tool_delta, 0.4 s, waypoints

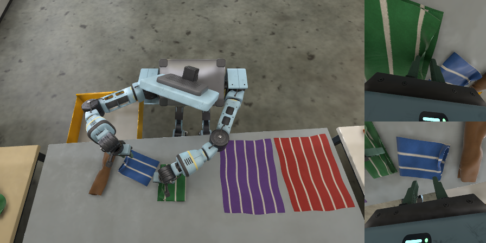R -351 1043 323, 10 99 0, -99 10 7, 38. L -175 1173 209, -25 97 1, -97 -25 5, 26. Base. Camera 2000, -4 89 45, 100 5 0

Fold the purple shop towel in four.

R501500500498501500500 L500511503495500500497 B500500500
